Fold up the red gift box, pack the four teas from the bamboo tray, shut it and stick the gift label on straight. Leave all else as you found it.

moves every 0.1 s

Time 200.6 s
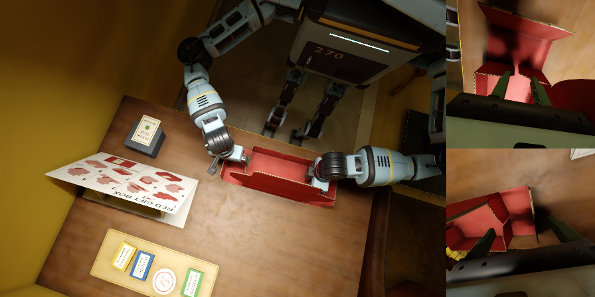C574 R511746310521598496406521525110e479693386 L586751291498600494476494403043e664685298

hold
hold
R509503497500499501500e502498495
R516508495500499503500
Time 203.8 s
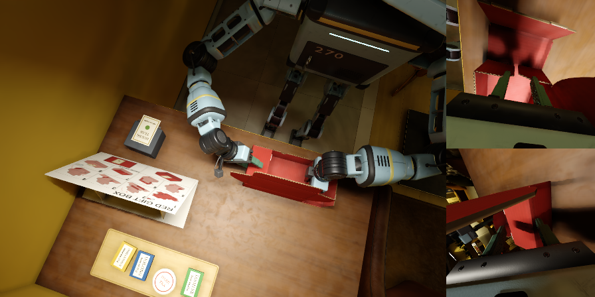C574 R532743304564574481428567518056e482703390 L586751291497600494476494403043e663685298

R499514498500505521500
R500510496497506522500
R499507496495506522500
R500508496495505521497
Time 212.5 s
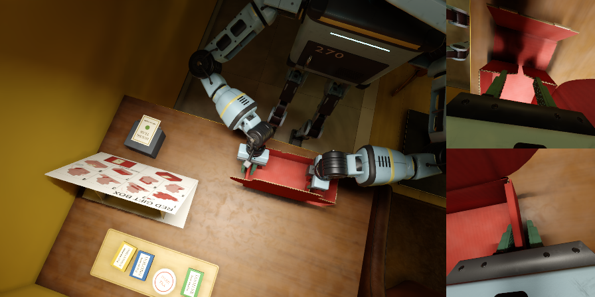C574 R527764303487590458403496522026e487705385 L587750294500600499477499403055e663685298

R499509499496501497500e497501507 L506488500501516499540
R499505498495501498500 L506485497499523500540
R498503498496500500474 L506488497499528500534
R498503499 L508494498500530500500
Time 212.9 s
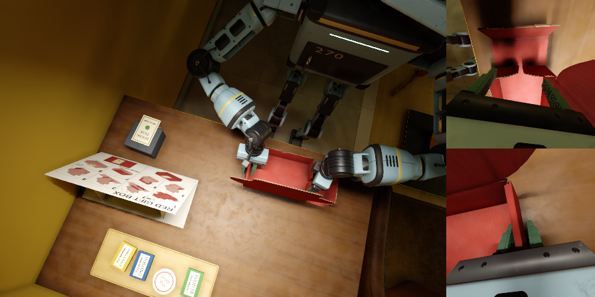C574 R527764302490589456403500522021e486705386 L590745293500600499446499416095e666681297

L508495497501531499500
L508495497501531499500
L508495498500531500500
L508495498500531500500
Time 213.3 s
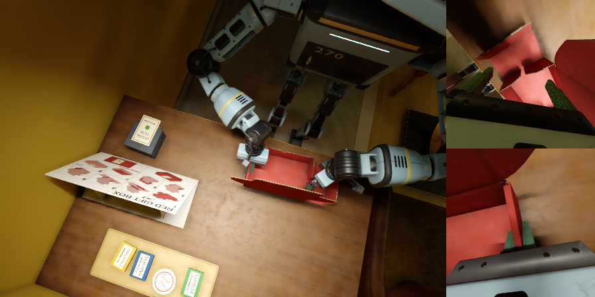C574 R527763302490589456403500522009e486705386 L594741292500600500414500450110e670678296

L509496497500530500500
L509497496500529501500
L510498495500529504500
L511500493501528509500
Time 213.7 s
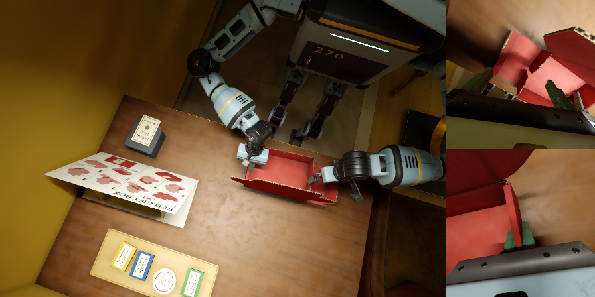C574 R527763302490589456403500523009e486704386 L598739291496600500400496493110e676675296

L512504492502525513500
L508518493502518512500
L504529495501511508500e514513505
L501522498
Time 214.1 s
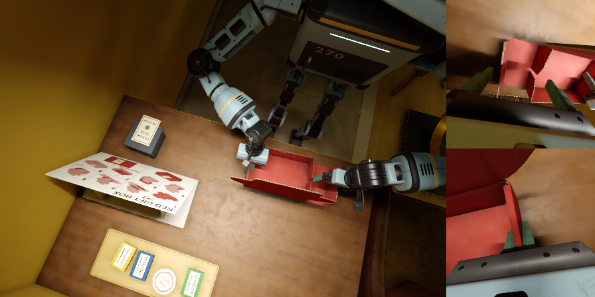C574 R527763302490589456403500523009e486705386 L602744288481598504404481520110e687680299

L500508500
L500502500500500500500
hold
hold
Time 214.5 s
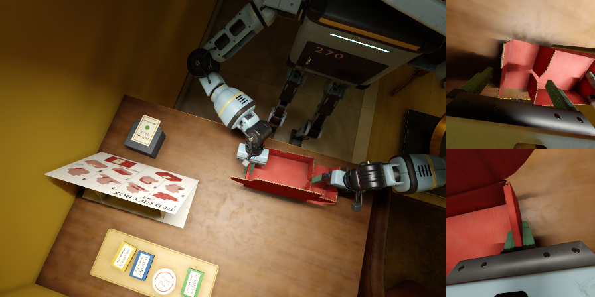C574 R527763302490589456403500523009e486705386 L602747288480598505405479522110e687680299

L493504503500499499500
L488509506499498498500
L489520505499498496500
L492530502499499494500
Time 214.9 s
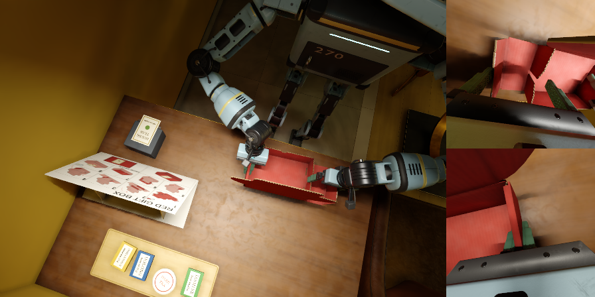C574 R527763302490589456403500523009e486705386 L599750289482598504404481521110e682682298

L493533501499500493500
L494530501498500493500
L494525502498500494500
L495518501499500496500
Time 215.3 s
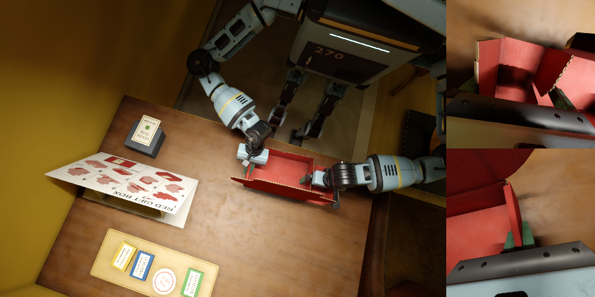C574 R527763302490589456403500523009e486705386 L595765290493600502402493521110e672688299

L495510500499500498500
L496504501
R499504500 L496497501500500501500
L496492502501500503500
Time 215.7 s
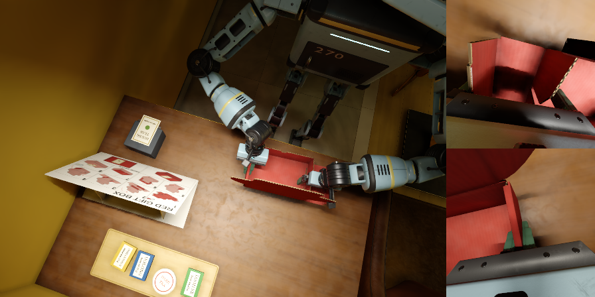C574 R527763302489589456403500523009e486705386 L595767290496600501402495521110e670689299

L495485502502500507500
L495480502503500511500
L494476502504501514500
L493474503504501516500
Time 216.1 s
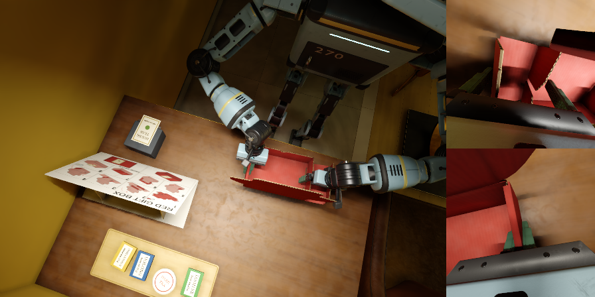C574 R527763302489589456403500523009e485704386 L593759290482598504404481521110e677687299

L491475503504500517500
L491476503505500518500
L491479503505500518500
L491482502504500518500
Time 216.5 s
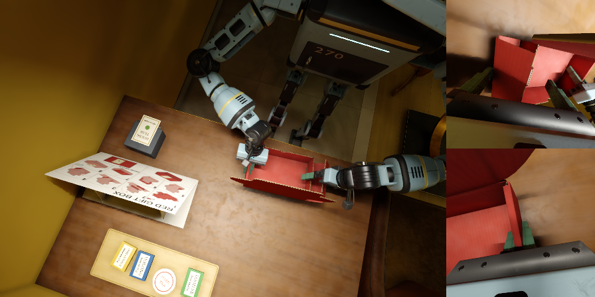C574 R527763302489589456403500522009e485704386 L590749291458590509412457519110e688687301

L490484503504500517500
L490485503504500516500
L488486503504501516500
L488488502504500516490
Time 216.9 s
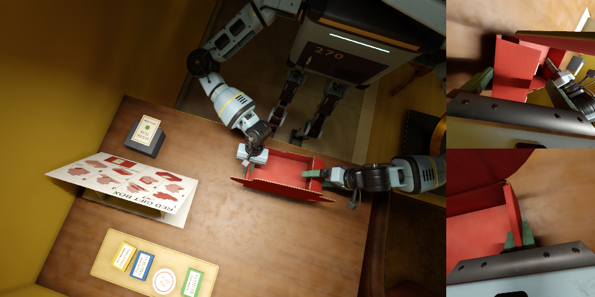C574 R527763302490589456403500522009e485704386 L586742292437577514425436517110e694691304

L490494502504500513500
L493501501503500509474
L495506500501500504500
L496509500499500498476e494498497
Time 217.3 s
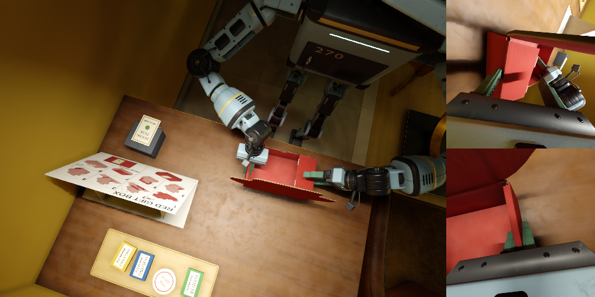C574 R527763302489589456403500523009e486705386 L583741293427567516434426514079e695695306

L498511500495498490500e489489492
L500511499491496484494
L500512498489495482500
L499512497487494482500
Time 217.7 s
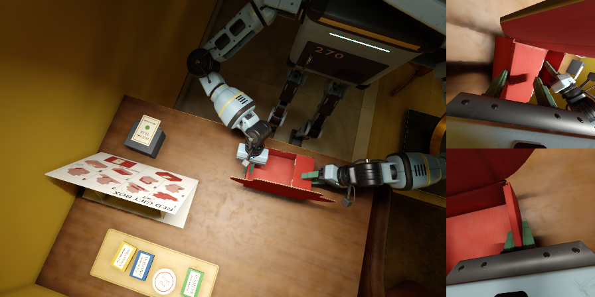C574 R527763302489589456403500523009e486704386 L582745293439579507423439517056e689689302

L500513496486493482500
L498509496485494484497
L498510496485495485500
L498511496485496485500
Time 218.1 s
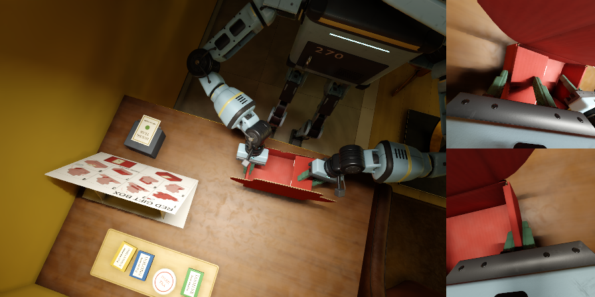C574 R527763302489589456403500523009e486704386 L582750291465592482407468520053e677687299

L499513496485497486500
L499514496485498487497
L500517496485498489500
L501518497487499491485
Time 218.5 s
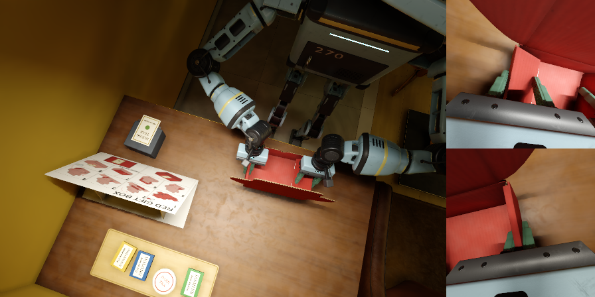C574 R527763302489589456403500523009e486704386 L581756290484591461403492521050e664688299

L504516498492500494500
L504514499497500498490
L507513498500500499490
L507514498501501500490
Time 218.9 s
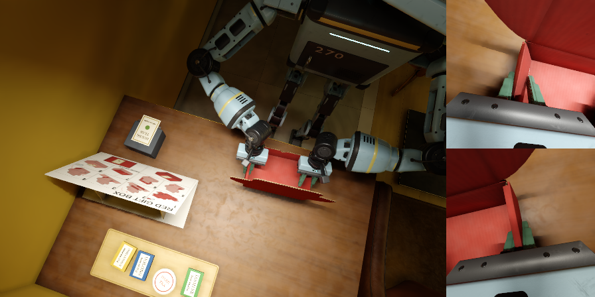C574 R527763302489589456403500523009e486704386 L584760289490588453402500521026e661690299

L507513498501500500488
L505511498501500500490
L503510499501500499492
L501508499501500499494
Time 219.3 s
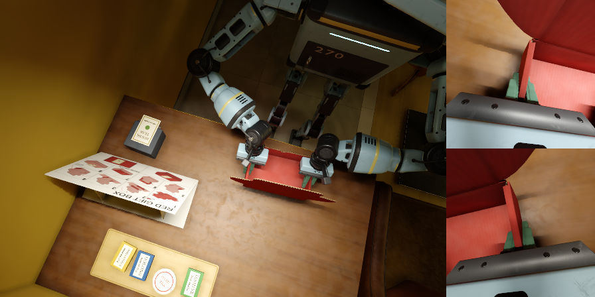C574 R527763302489589456403500523009e486704386 L586762289490588453402500521010e663691300

L501508499501500500495
hold
hold
hold
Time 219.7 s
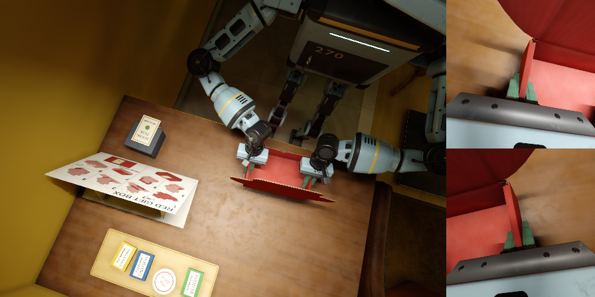C574 R527763302489589456403500523009e486705386 L586762289490588453402501521008e663691300

hold
L500511500502500500505
L499514500
L499518500
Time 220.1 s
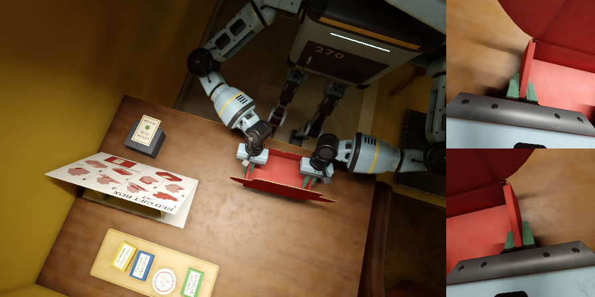C574 R527763302489589456403500523009e486704386 L586762289490588453402501521008e663691300

L500522500
L500523500
L500523500
hold
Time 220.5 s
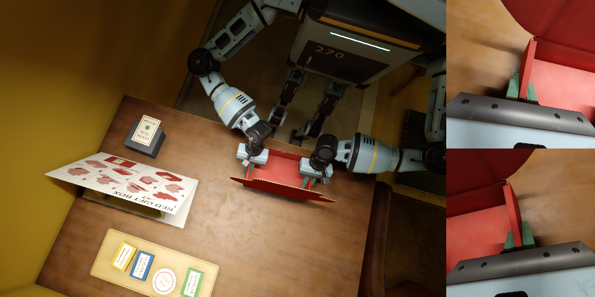C574 R527763302489589456403499523009e486704386 L586764289490588453402501521009e663691300

L500522500502499500517
L500521500
hold
hold
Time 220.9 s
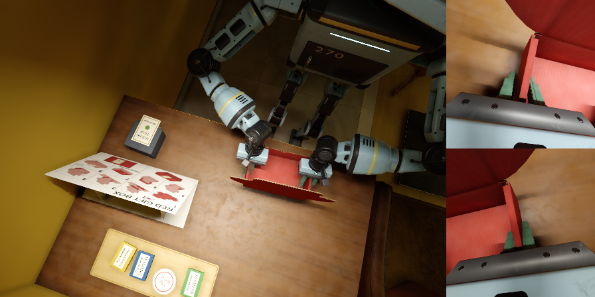C574 R527763302489589456403499523009e486705386 L586765289490589456402500521026e663692300

hold
L502517497496500497500
L504518496495500494500
L504519496
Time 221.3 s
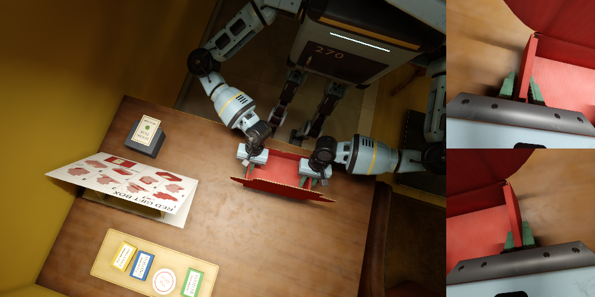C574 R527763302489589456403499523009e486705386 L586766289493590457402503522026e662692300

hold
L502519497
hold
hold
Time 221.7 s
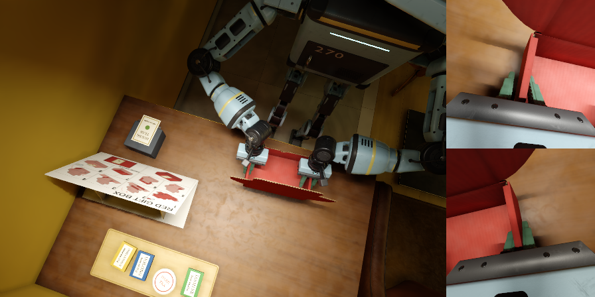C574 R527763302489589456403500523009e486705386 L586766289493590457403504522026e661691300

hold
R500503498499499500517 L500508497496499502500
R500498497499498500500 L498495497496499504500
R500479497 L498476498496499504500
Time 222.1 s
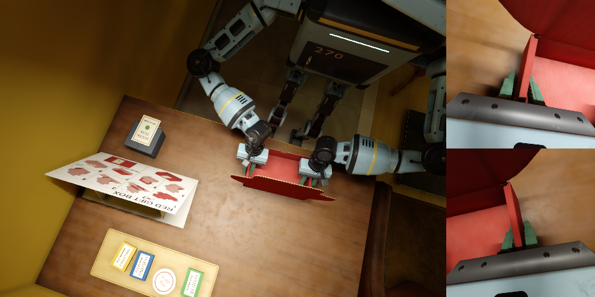C574 R527763302490589456402500522023e485705386 L586765289492590457402501522026e663691300

R498457498 L499456498
R497447501499499500500 L502449500
R494453504500501500540e489477500 L504455502500498500510
R480461510501509498540 L510465501503489501500
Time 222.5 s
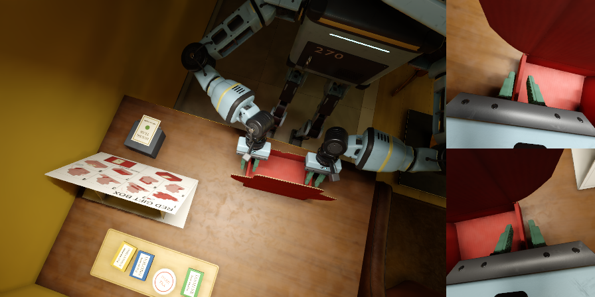C574 R526742302490588454402500522040e481696385 L586744289490588454402499520032e665681297

R466470517501516497540 L517477501506479503500
R459477522502519497540 L521485503508473505500
R457478523501520497530 L524488504509471505500
R457479523501520497500 L524489504509471505500
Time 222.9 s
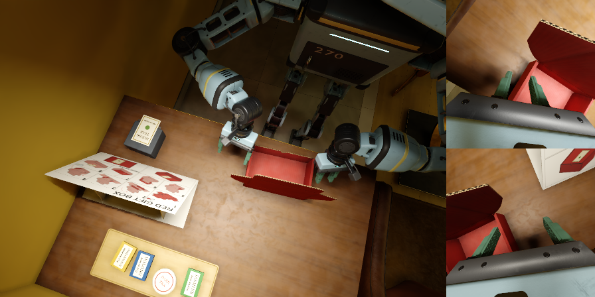C574 R509730311482589459412504547098e474689395 L595735290500593462402492482036e671680297

R456479523502520497500e487481525 L524489503509471505500
R457478523501520497500 L524488504509471505500
R457479523501520497500 L524489504509472505500
R457479523501520497500 L523488504509471506500
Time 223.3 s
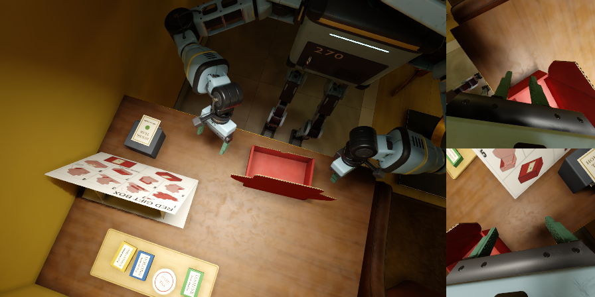C574 R489719321475591467431507572099e469681407 L605729292505597476420490441036e679680297

R458478523501520497500 L522488504509471506500
R457478523502520497500 L523488504509471505500
R457479523502520497500 L522488504510471505500e525488503
R458479523501520497500 L521488503510472505500e527485504
